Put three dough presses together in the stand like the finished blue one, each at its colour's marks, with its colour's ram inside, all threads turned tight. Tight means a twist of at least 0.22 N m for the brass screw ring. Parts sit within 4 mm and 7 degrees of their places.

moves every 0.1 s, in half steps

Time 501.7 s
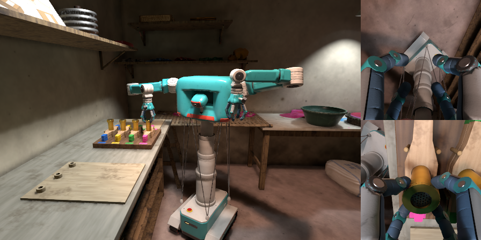C515 R444590591500600499439500579038t500474622i526500622m500526622r474500622e408542654 L571566511500600500441500419045t500529624i530500623m500471623r470500623e643516517

R501510502500608500500
R501510502500610500500
R501510502499608498500
R501510502499608498500
R501510502499608498500
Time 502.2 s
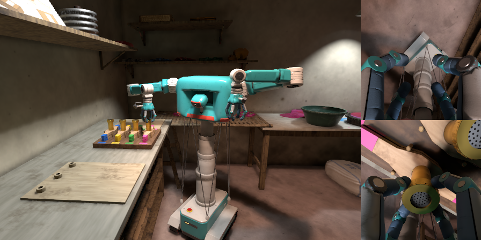C515 R444590591499600499535501594038t500474622i526500622m500526622r474500622e408543654 L571566511500600500441500419045t500529624i530500623m500471623r470500623e643516517

R501510502499608498500
R501510502501608497500
R501510502501608497500i480499491m501479491r519499492
R501510502500610500500i480499491m501479491r519499492
R501510502500608500500i480499491m501479491r519499492
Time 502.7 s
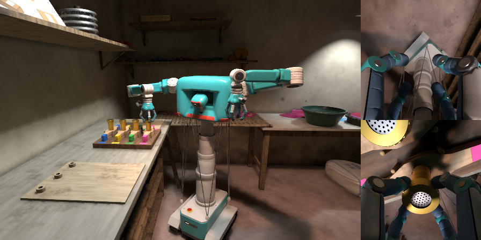C515 R444590591499600499598501520038t500474622i526500622m500526622r474500622e409545653 L571566511500600500441500419045t500529624i530500623m500471623r470500623e643516517

R501510502499608498500i480499491m501479491r519499492
R501510502499608498500t500516493i479499491m501479491r519499492e501504502
R501510502499608498500i480499492m501480492r518499493
R501510502501586497500t500508497i490499497m500490497r509499497
R501510502501550497500t500499500i500500501m500500501r501500500
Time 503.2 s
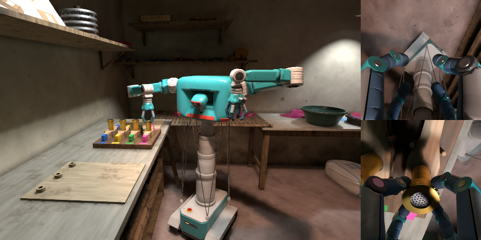C515 R444590591499600499578500437039t500474622i526500622m500526622r473500622e409545653 L571566511500600500441500419045t500529624i530500623m500471623r470500623e643516517

R501510502500522500500t500498500i502500500m500501500r499500500
R501508502500508500500t500497500i503500500m500502500r498500500
Rt500497500i503500499m500503499r497500500
Rt500495500i506500500m500506500r494500500
Rt500495501i505500501r494500501
